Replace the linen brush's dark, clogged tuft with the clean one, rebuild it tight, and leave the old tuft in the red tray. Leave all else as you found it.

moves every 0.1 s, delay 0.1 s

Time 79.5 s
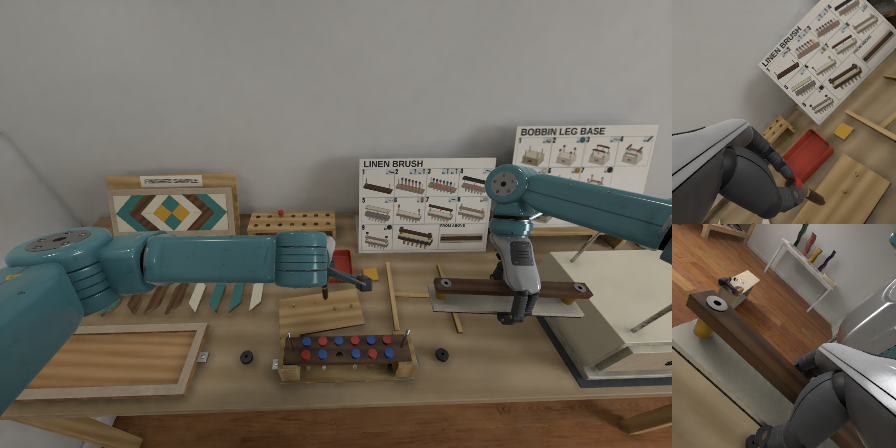C543 R580616321501600500496500400050t516514624i521579626m505580625e607551286 L494616334501600504495504400006t515468624i515439625m507455562e419569301

B501502497
B501502497
B501503496
B501503495
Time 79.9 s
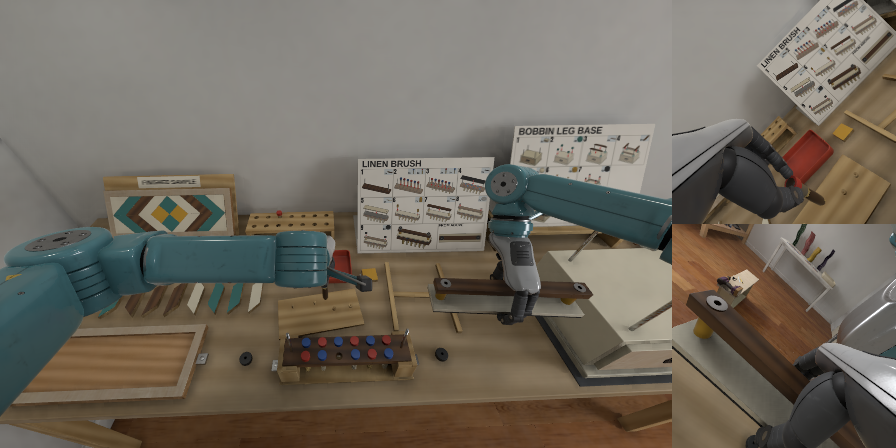C543 R580616321501600500496500400050t516514624i521579626m505580625e607551286 L494616334501600504495504400006t515468624i515439625m507455562e419569301

B502503495
B502503495
B502503494
B502503494
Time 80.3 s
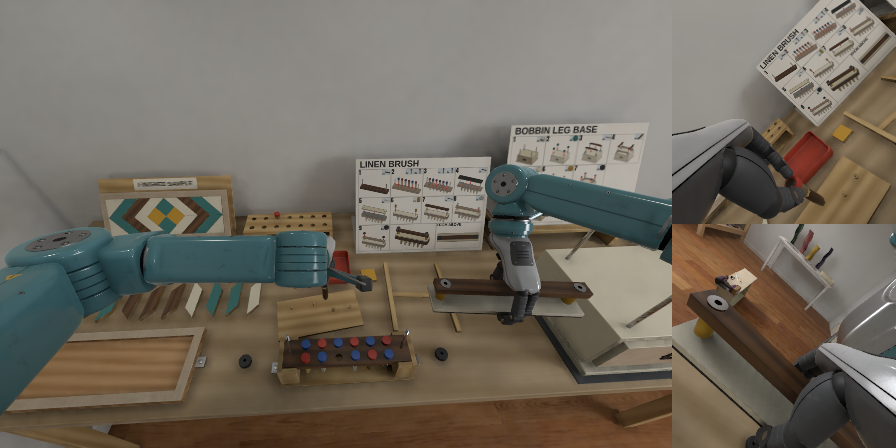C543 R580616321501600500496500400050t516514624i521579626m505580625e607551286 L494616334501600504495504400006t515468624i515439625m507455562e419569301

B502504494
B502504494
B502504493
B502504492
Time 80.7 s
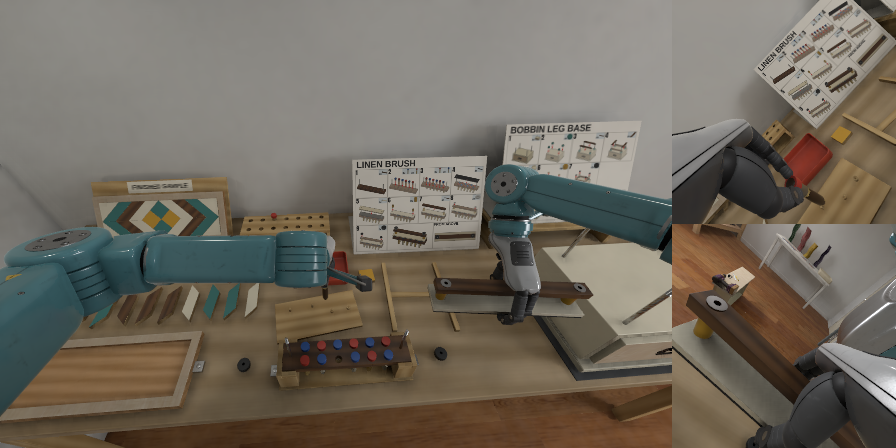C543 R580616321501600500496500400050t516514624i521579626m505580625e607551286 L494616334501600504495504400006t515468624i515439625m507455562e419569301

B502505492
B502505493
B502505493
B502504492
